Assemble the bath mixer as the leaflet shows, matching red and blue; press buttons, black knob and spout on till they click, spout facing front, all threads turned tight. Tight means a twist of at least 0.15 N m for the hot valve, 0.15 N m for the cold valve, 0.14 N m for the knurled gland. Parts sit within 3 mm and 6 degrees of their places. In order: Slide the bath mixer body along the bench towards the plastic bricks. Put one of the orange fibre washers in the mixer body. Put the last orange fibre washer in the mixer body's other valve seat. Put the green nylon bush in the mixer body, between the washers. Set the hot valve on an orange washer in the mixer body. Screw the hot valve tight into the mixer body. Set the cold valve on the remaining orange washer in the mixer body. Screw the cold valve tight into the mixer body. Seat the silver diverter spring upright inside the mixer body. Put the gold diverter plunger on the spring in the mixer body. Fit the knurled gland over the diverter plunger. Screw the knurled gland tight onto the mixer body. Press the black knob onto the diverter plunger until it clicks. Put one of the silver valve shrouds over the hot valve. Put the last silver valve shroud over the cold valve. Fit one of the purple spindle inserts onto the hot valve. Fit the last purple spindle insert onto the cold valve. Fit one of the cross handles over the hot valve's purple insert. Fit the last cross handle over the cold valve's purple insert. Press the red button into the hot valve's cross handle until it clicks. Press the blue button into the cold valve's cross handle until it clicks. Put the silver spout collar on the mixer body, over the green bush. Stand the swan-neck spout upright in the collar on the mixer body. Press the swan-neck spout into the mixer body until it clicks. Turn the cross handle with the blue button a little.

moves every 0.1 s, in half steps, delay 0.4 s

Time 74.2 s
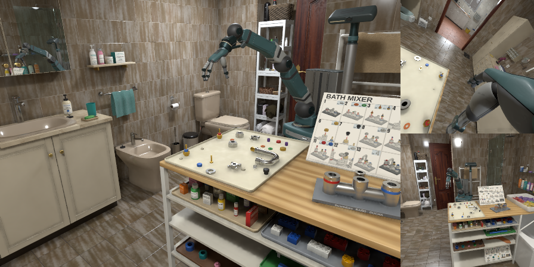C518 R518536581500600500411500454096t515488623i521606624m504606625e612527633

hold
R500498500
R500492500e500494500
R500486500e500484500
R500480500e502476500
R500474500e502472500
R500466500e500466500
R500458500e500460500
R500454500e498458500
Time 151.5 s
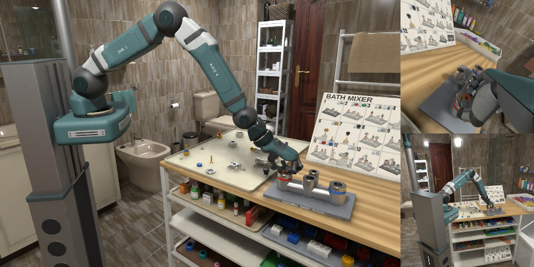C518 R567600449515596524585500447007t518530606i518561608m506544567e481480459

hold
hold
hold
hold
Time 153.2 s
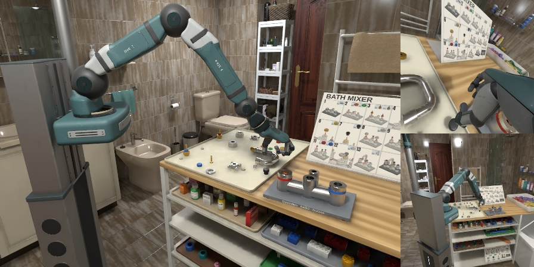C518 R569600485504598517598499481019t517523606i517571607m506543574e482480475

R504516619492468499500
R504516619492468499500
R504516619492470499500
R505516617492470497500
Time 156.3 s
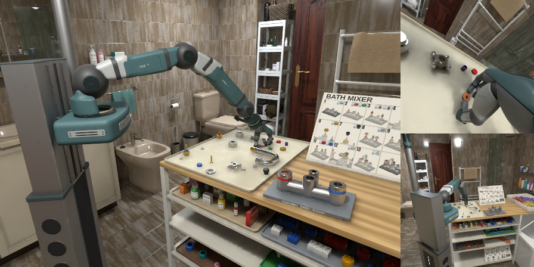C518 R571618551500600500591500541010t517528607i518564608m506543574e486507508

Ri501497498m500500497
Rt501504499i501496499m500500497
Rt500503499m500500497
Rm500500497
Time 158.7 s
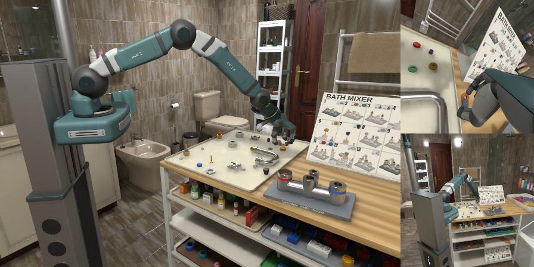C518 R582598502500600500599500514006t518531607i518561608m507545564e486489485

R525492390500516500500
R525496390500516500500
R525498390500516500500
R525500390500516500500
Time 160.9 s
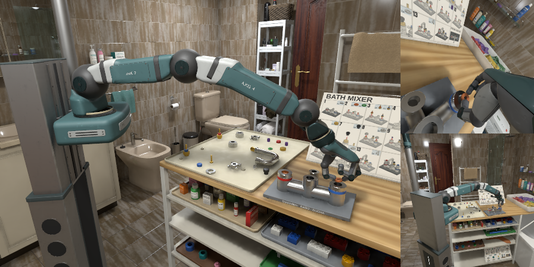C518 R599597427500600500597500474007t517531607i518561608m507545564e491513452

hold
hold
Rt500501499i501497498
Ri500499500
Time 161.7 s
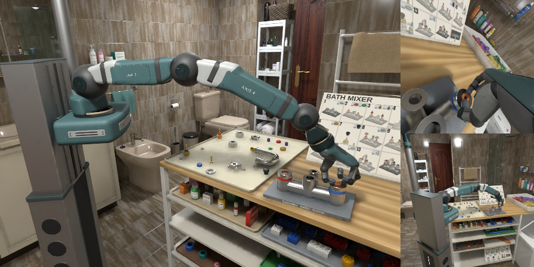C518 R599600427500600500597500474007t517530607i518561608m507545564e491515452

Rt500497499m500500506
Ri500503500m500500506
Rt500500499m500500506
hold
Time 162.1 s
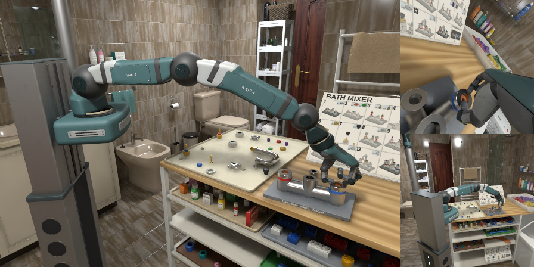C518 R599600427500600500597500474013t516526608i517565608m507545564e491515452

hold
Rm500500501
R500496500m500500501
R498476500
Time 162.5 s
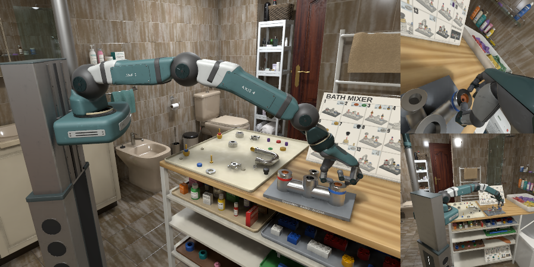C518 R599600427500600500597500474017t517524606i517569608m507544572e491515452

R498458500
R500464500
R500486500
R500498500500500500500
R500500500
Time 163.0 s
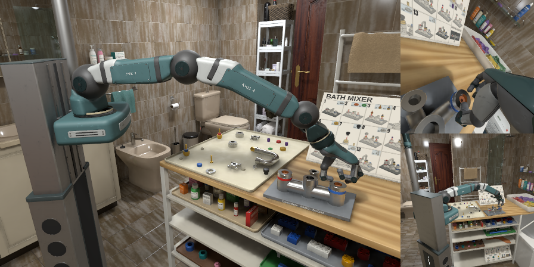C518 R599597427500600500597500474017t517525606i517569608m506544574e491513452

hold
R500498500
R500490500e500490500
R500474500e500474500
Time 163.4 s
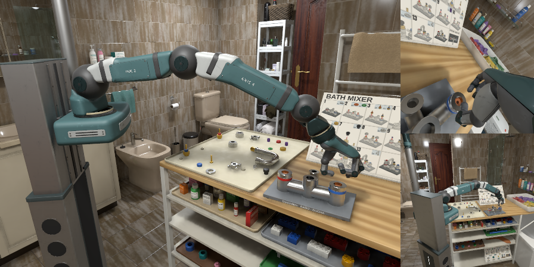C518 R599594427500600500597500474017t517525606i517569608m506544574e491510452

R500456500e500458500
R500450500e500452500
R500454500e500454500
R500466500e500462500
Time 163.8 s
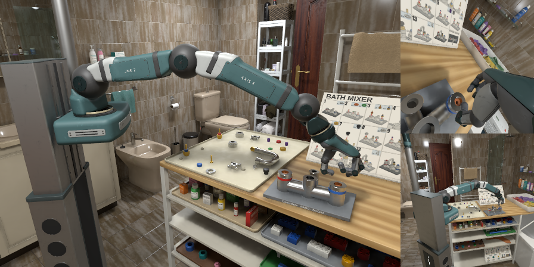C518 R599592427500600500597500474017t517525606i517569608m506544574e491509452

R500482500
R500496500
hold
hold
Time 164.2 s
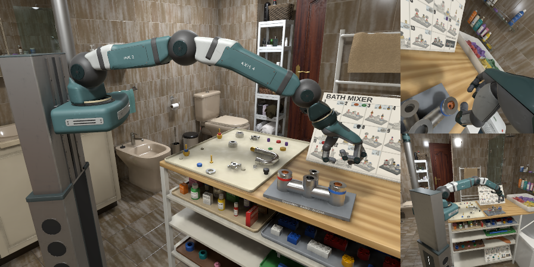C518 R599582427500600500597500474017t517525606i517569608m506544574e490500452

hold
R495506528500496500500t500499500i499501500
R488514557500492500500
R483520587500488500500i500501500
R480524605500486500500
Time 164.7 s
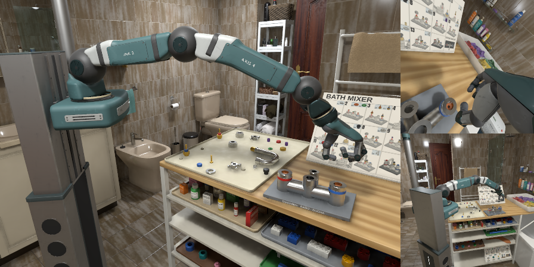C518 R599581427500600500597500474017t517525606i517569608m506544574e491498452

R479528612500484500500
R479528614500484500500
R479528614500484500500
R481526615500482500500
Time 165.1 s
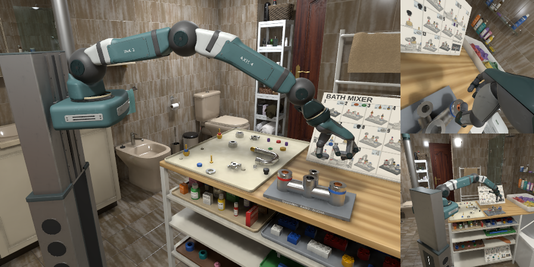C518 R597584437500600500598500479018t517524606i517570608m506544574e491493456

R478528616500482500500
R478528616500482500500
R479528614500482502500
R479528614500482502500
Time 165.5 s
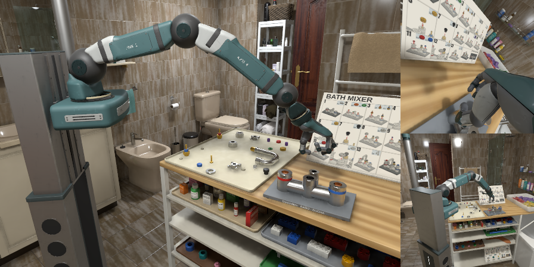C518 R593590460500600500600500491018t517524606i517570608m506544574e491488466

R478530616502482500500
R478528616502482500500
R478528616500482500500
R479528614500482500500
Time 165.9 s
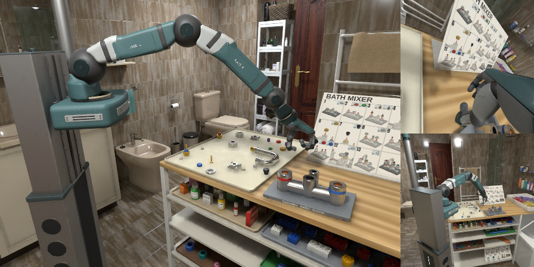C518 R589595483500600499600500504018t517524606i517570608m506544574e491488476

R479528614500482500500
R479526614502482500500
R477526614502482500500
R479528606500484500500
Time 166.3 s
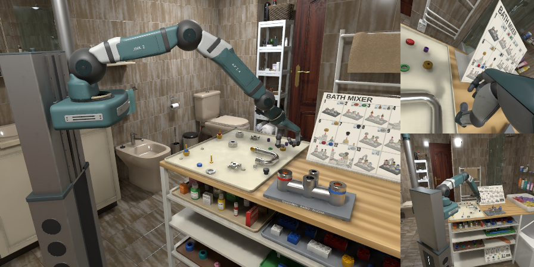C518 R585601506500600499599500517018t517524606i517570608m506544574e491491487

R487530575500488498500
R492530539
R496518516
R497506506500500500500
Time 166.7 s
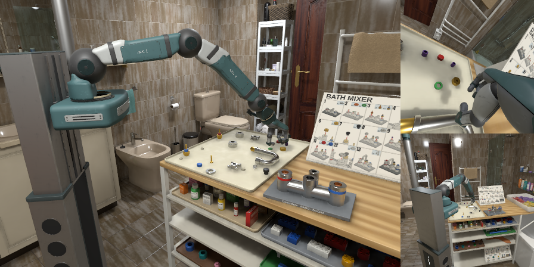C518 R581607530500600500596501529018t517524606i517570608m506544574e490498498

R500500502500500500500
hold
hold
R495508508500498500500
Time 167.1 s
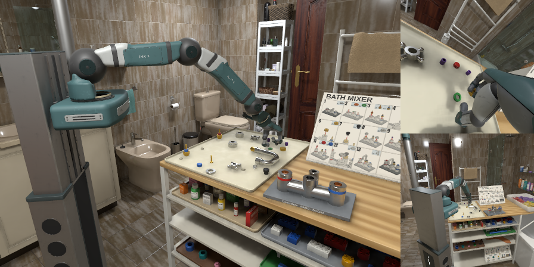C518 R579613540500600500594500535018t517524606i517570608m506544574e489504503

R490518517
R492524515500498500500
R497524506
R500516500
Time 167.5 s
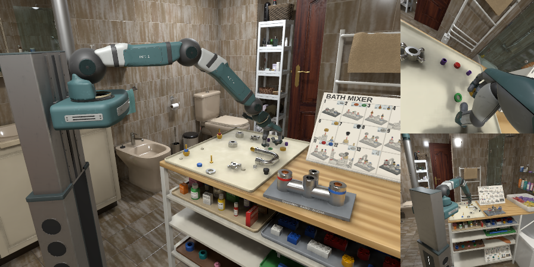C518 R579613540500600500594500535018t517524606i517570608m506544574e489504503

hold
hold
Rt501505500i500495500
hold
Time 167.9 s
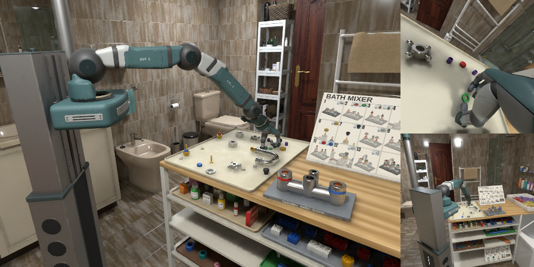C518 R578617543500600500593500536018t517524606i517570608m506544574e489508504

Ri501495500
Rt500502500i500495500
Ri501495500
Rt500502500i500495500
Rt500503500i500495500
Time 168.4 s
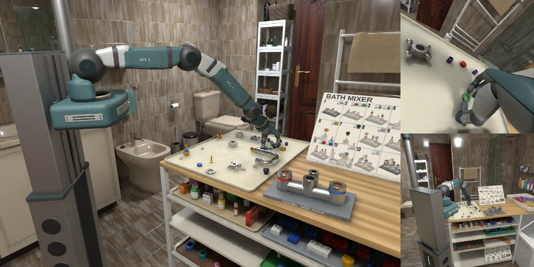C518 R578618543500600500593500536013t517527606i517567608m506544574e489509504

Rt500501500i500499500
Rt500501499i500498499m500500499
Rt501502498i501497498m500500497
hold
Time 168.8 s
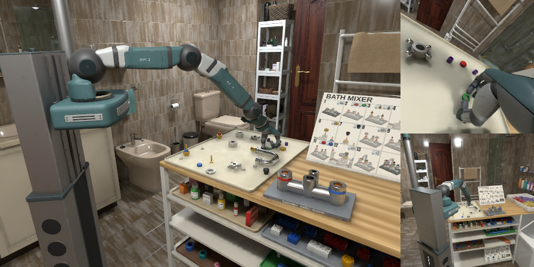C518 R578618543500600500593500536008t517529606i518561608m507544574e489509504

Rt500503499i501496498m500500497
Rm500500497
Rm500500497
Rm500500497
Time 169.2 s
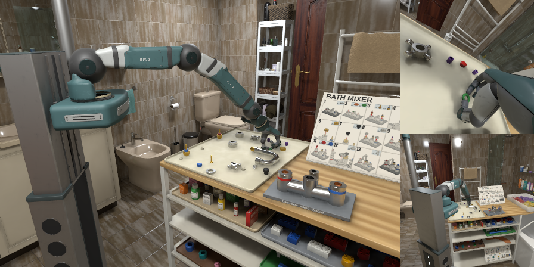C518 R578618543500600500593500536007t518530606i518561608m507544573e489509504

R500500500
R500494500m500500497
R500482500
R501464494
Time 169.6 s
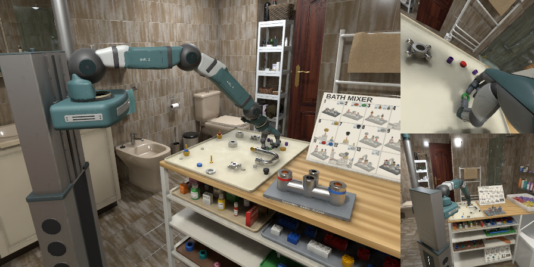C518 R578618543500600500593500536006t518531606i518561608m507544569e489509504

R502448484500502500500
R503452450500508500500
R504462414500514500500
R507474392500516500500
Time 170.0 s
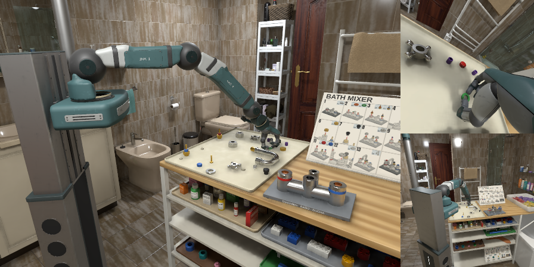C518 R578616543500600500593500536006t518531607i518561608m507544566e489507504

R507480388500518502500
R507484388500518502500
R507486388500518500500
R507484386500518500500
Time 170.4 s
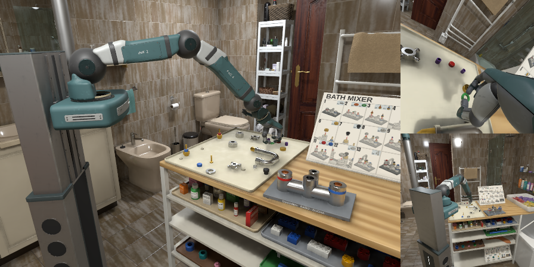C518 R578607533500600500595500531006t518531607i518561608m507544565e489496500

R507484384500518500500
R507484384500518502500
R507484386500518500500
R507486386500518500500
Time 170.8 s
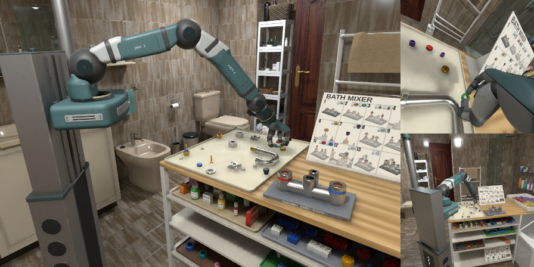C518 R579603511500600500598500519006t518531607i518561608m507544565e490489489

R505486386500518500500
R507484386498518500500
R507484386498518500500
R507484386500518500500
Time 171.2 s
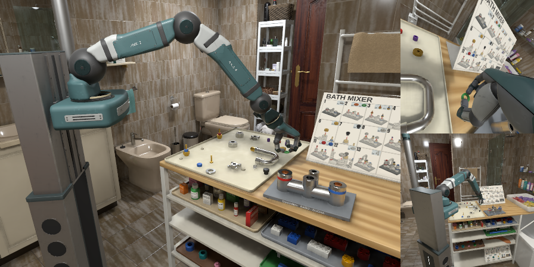C518 R581600488500600500600500505006t518531607i518561608m507544565e490485478

R505486386500518500500
R505488388500516502500
R506490396500516500500
R503504428500510500500
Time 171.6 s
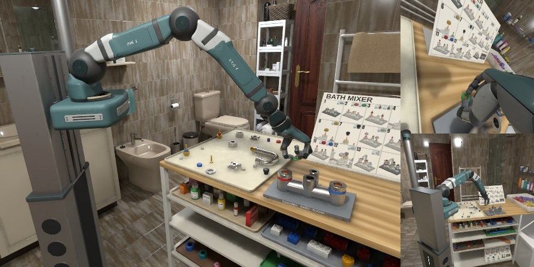C518 R582597465500600500600500492006t518531607i518561608m507544565e490483468

R500518460500506500500
R500516484
hold
hold
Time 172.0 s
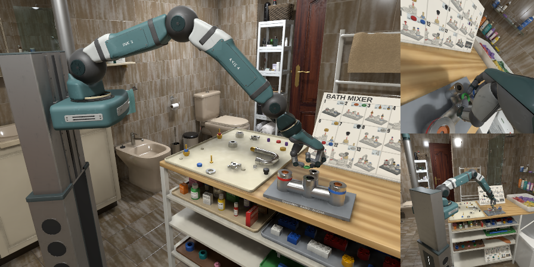C518 R583594443500600500598500480006t518531607i518561608m507544565e489484458

hold
hold
hold
R500500500
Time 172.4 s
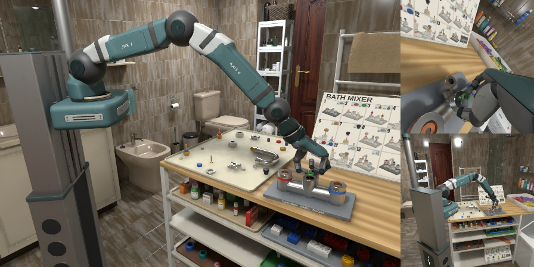C518 R583597437500600500597500477006t518531607i518561608m507544565e489487455

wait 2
R500508500
R500514502
R500516502
R500512500
R500506500
hold
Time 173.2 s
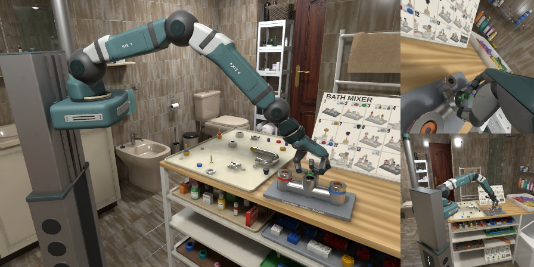C518 R583597437500600500597500477006t518531607i518561608m507544565e489487455

R500500500
hold
Rt499501499m500501499
Ri500499500m500500499
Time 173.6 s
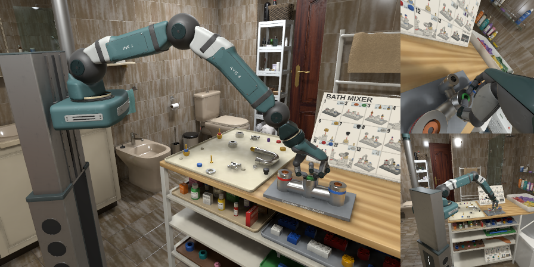C518 R583600438500600500597500477006t518531607i518561608m507544565e490489455

Rt500499500i500501500m500499500
Rt500496501i499504500m500499501
Rt500494501i499506500
Rt499494500i499507500m500500504
Rt499496501i499506500m500500506
Rt499498499i499505499m500500506
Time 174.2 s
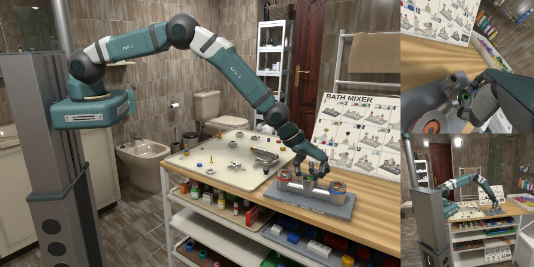C518 R583600438500600500597500477006t518531607i518561608m507544565e490489455

Rt500500499m500500505
Ri500501500
Ri500499501
Rm500500501
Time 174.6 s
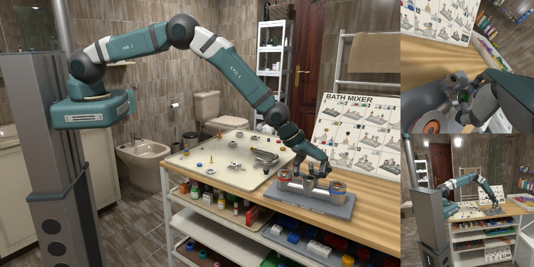C518 R583600438500600500597500477016t517524607i517568608m507543569e490489455

R500494500i500498500
R500476500
R500458500
R500466500
R500486500
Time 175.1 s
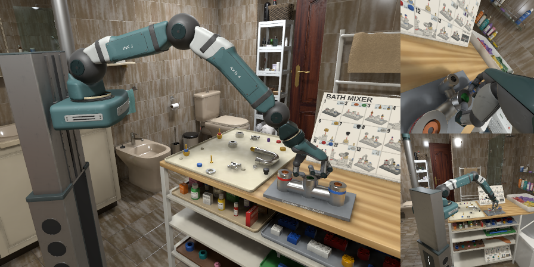C518 R583600438500600500597500477017t517524606i517570608m507543574e490489455

hold
hold
Rt500500501i500501502m500500501
Rt501495509i500509511m499501512
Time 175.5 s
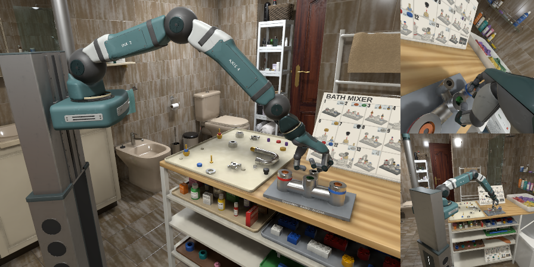C518 R583594437500600500597500477017t517524606i517569608m507543574e488485456

Rt502482517i502522517m498514535
Rt499471516i502531513m499537547
Rt498470508i505526505m501558537
Rt498481501i506513500m502545517
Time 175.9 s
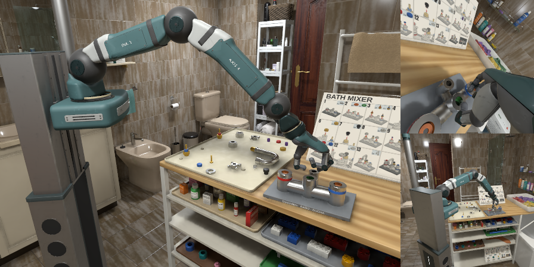C518 R583594438500600500597500477017t517524606i517569608m507543574e488485456

Rt498491498i505504499m501528502
Rm500512499
hold
hold
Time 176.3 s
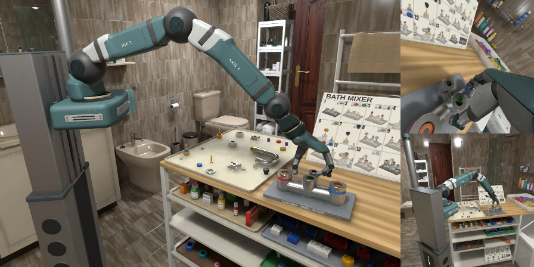C518 R583594438500600500597500477076t517497625i519601625m505576623e488485456

R495480514500498500500t500510501i500497500m500494500
R487464531500494500500t500517502i500491500m500488500
R474468562500490500500t500516501m500488500
R461488589500486500500t500512500m500488500
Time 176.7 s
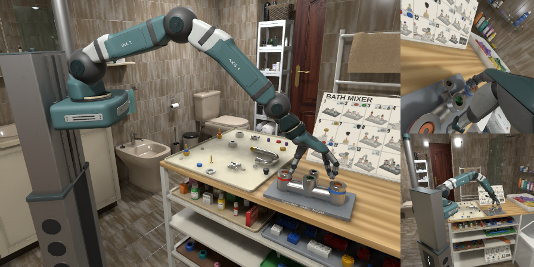C518 R583594438500600500597500477096t515489623i524602626m506605625e488485456

R458500604500484500500t500511500i500494499m500488500
R455504606500484500500t500513500i500491499m500488500
R455504606500482500500t500512500i500490500m500488500
R455504608500482502500t500510500i500489500m500488500
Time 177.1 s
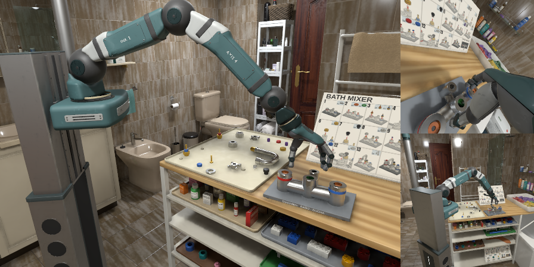C518 R580589444500600500598500481076t515503625i523592627m506595625e486478459

R457504610500482502500t500508500i500488500m500488500
R455504610500482500500t500502500i500488500m500495500
R455504608500480500500t500503500i500495500m500495500
R455504610500480502500t500500499m500499500
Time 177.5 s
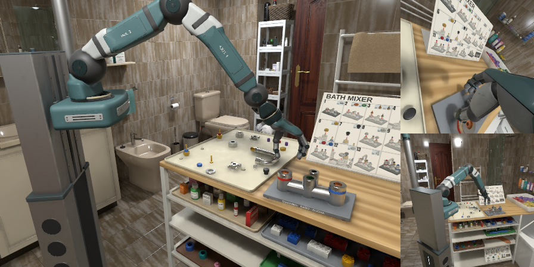C518 R571589465501600500600499493050t515517625i523584625m506581625e484471468

R455504610500480502500t500505499i500499499m500496499
R455504610500480500500t500499500i500499500m501500500
R455504610500478500500t500503500i500497500m500498500
R455504610500478500500t500505499i500497499m500498499
